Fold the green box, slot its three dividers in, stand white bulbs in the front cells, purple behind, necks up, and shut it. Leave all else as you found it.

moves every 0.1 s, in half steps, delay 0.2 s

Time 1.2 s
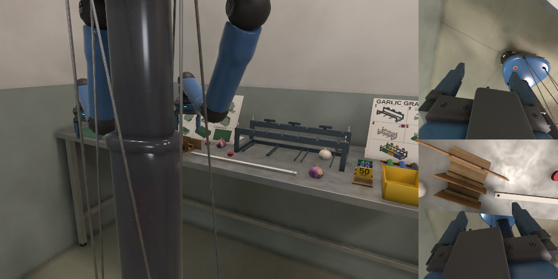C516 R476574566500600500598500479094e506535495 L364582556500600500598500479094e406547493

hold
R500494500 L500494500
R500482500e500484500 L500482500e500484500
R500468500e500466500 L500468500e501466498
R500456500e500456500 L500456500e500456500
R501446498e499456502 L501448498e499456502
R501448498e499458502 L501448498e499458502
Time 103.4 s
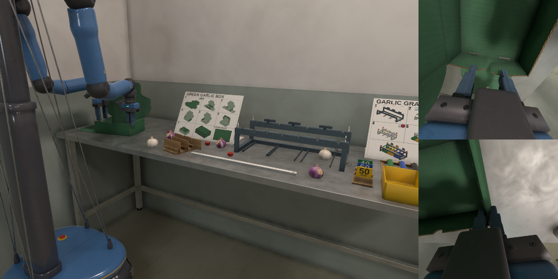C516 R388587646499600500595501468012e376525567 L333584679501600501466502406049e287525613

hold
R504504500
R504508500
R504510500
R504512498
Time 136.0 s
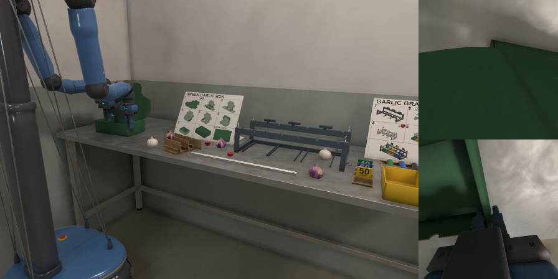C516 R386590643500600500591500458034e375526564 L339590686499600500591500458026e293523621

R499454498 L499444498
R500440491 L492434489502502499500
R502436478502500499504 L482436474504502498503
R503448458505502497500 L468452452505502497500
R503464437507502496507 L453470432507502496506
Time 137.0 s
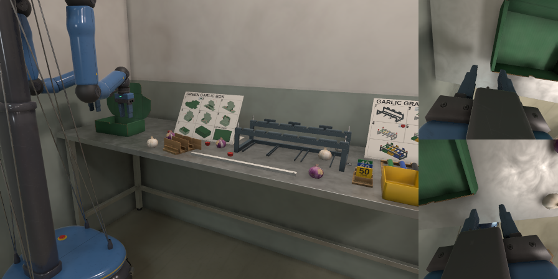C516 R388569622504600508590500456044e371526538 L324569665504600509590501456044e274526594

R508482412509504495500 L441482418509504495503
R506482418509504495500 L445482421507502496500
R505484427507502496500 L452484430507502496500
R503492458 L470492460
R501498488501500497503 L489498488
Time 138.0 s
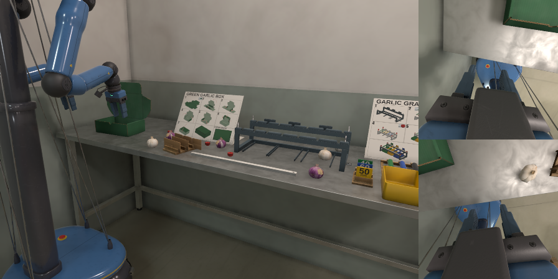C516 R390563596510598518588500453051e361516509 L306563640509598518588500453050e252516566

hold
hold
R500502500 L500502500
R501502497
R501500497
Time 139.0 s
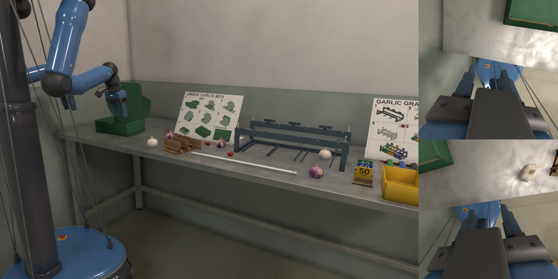C516 R390563595510598518588500453051e360516508 L306563639509598518588500453050e252516566

B510470465
B514458451
B516450442
B516447439
B515451443
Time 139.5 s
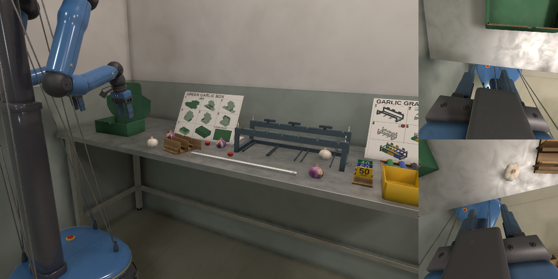C516 R411563581513598516581499441051e371516499 L334563637512598516581500441050e271516571

B512462454
B507476470
B502491488
hold
hold
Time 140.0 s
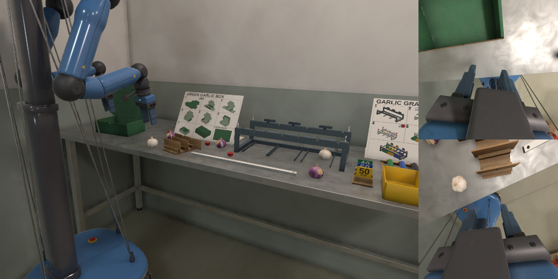C516 R434564561514598515571501430051e380516487 L367563628513598515571501430050e293516574

hold
hold
hold
hold
hold
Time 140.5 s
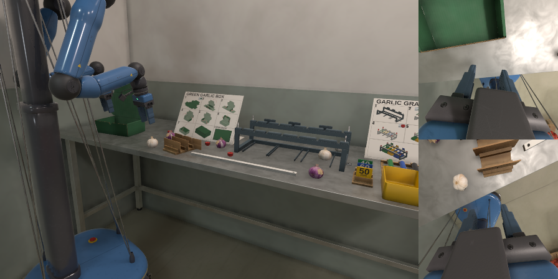C516 R432563563515598514572500430051e380516488 L364563629514598514571500430050e292516574

hold
hold
L541508491500520500497
L588516478500540500495
L611518473499550501500
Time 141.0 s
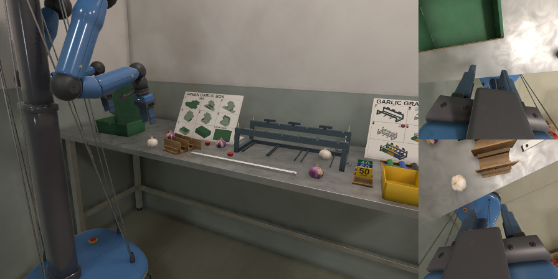C516 R432563563515598515572500430051e380516488 L365563629514598514570500429050e293517577

L613520473499552501500
L612520472500552500497
L609518472500552500495
L608518473500552500500
L608520473497554500497
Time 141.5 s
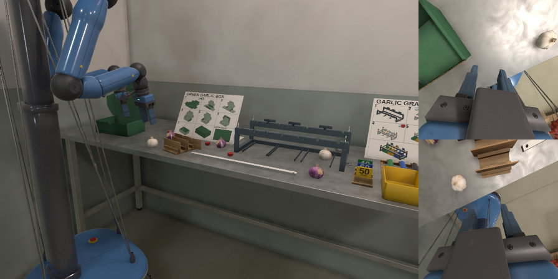C516 R433563562515598515572500430051e380516488 L395569621518598507529501404040e312525594

L609520472497554500500
L611518473500552500500
L609518472500552500500
L608520473500552500495
L608520473499552499500
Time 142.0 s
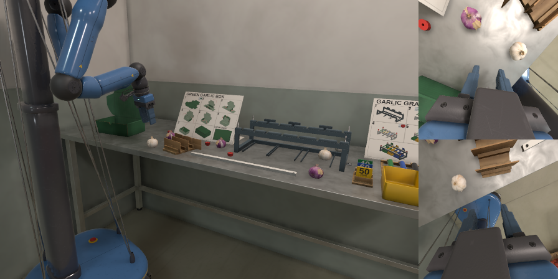C516 R432563562515598515572500430051e380516488 L425574614518598497479501402037e339526601

L606518474500552500500
L602518476500550500500
L592516477500544500500
L554508487500526500500
L517502497499508499497
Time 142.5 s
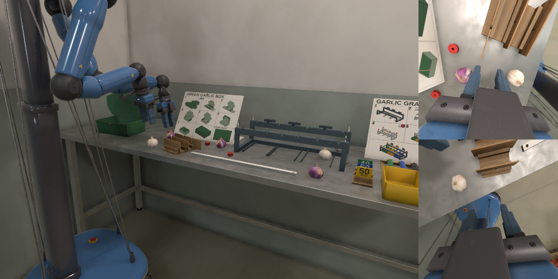C516 R432563562515598515572500430051e380516488 L454580606513599489436500423032e370516604

hold
hold
L499498501500500500500
L500500500
hold
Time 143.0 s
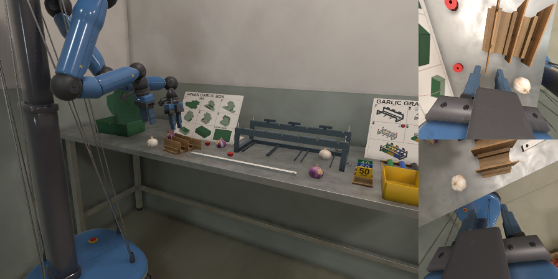C516 R432563562515598515572500430051e380516488 L458581605513598487430500428029e372514604

hold
hold
hold
hold
hold
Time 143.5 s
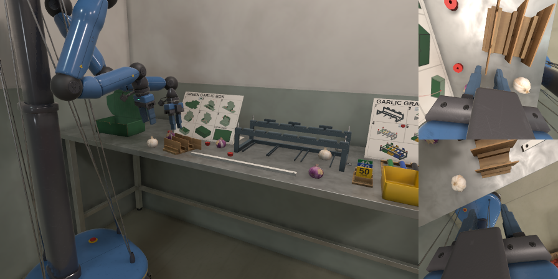C516 R433563562515598515572500430051e380516488 L459581605512598487430500429029e372514604

L503514500
L506530500500500500497
L504534499
L501532499501500499500
L500528500
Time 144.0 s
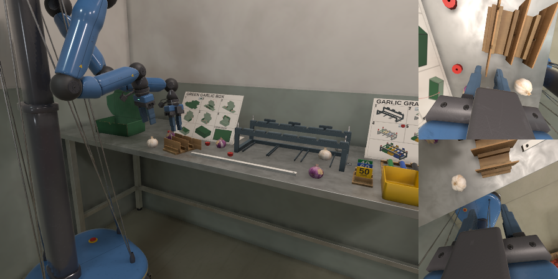C516 R432563562515598515572500430051e380516488 L459585605512598487430499429028e374513604

L500522500
L500512500
hold
L500500500500500500497
L500498500500500500474
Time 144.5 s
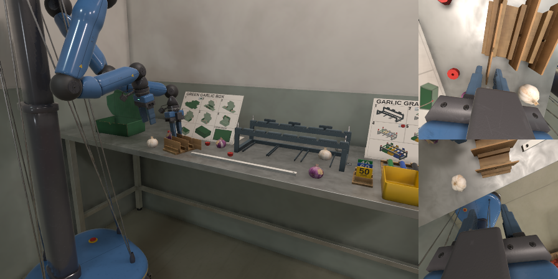C516 R432563562515598515572500430051e380516488 L459591605513598488430500429026e375513604

L500498500
hold
hold
hold
hold
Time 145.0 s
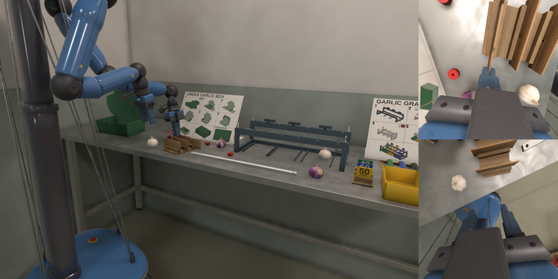C516 R432563562515598515572500430051e380516488 L459591605513598488430500429002e375513604

L500474500
L500446500
L493430501
L484430504
L466444508
L443464513503500500500
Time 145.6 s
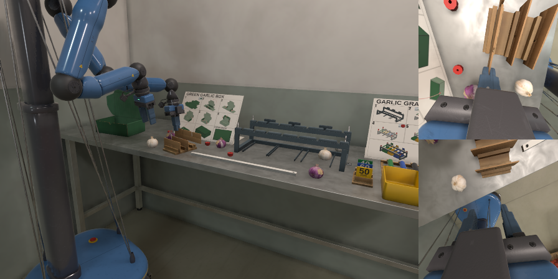C516 R433563562515598515572500430051e380516488 L458579605513598488430501429002e371515604

L416480520504500496500
R501500501500504500496 L395486527504500496500
R511510509500526503500 L386488530504500496500
R521520516500550503493 L386490530506500497500
R528524523500564503500 L386490530506500497500
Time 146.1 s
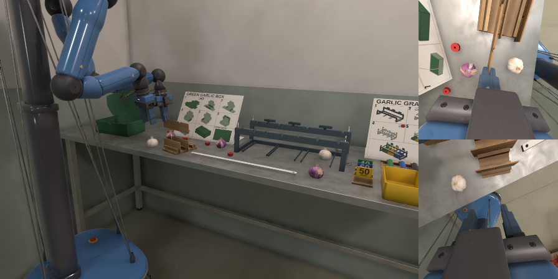C516 R434564563515598514565501424047e381517489 L435570611517598491430506429002e347524602

R531526526500570506496 L389490530506500494500
R532526524500572506500 L389490530506500494500
R531526523500572506497 L388490528506500497500
R528526523500572506500 L387490527506500497500
R528526523500572506496 L388490528506500497500
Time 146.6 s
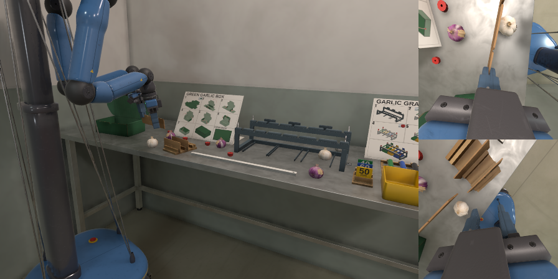C516 R441571569516599504513502401037e389523501 L407567619521598496431512429002e318526596

R528526523500572503500 L386488530506500494500
R528526523500570503497 L388488528506500494500
R528524523501568504500 L392490527506500497500
R524520522501560504500 L406492524506500497500
R514512511500536503500 L445496515
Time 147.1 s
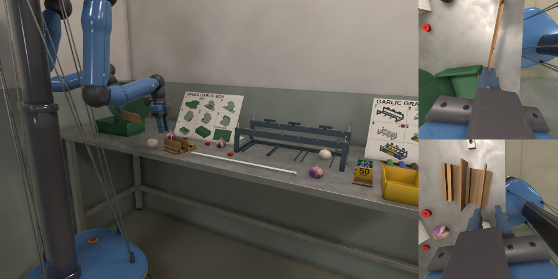C516 R449578575511599494447501415030e397526515 L376564626526597500431518430002e299519575

R506504503 L480500505
hold
hold
hold
hold
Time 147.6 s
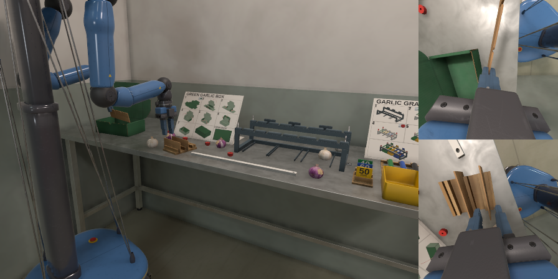C516 R451581578507599492430500429030e400526518 L366563629527596502431521430002e300517567

hold
R500498500
hold
hold
hold
R500514500
